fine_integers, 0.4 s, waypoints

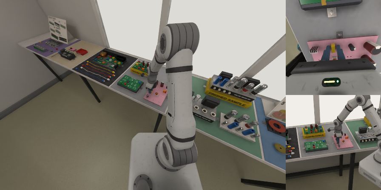R 536 81 29, 0 0 -100, 87 -49 0, 21. Base. Head 0 53. Camera -2 150 682, 60 0 -80, 0 -100 0
53556,8070,2896,27106,15870,-5,2146,0,0,0,3,9242

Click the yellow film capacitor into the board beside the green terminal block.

53534,8103,2880,27109,15858,-2,46,6,0,0,7,9242
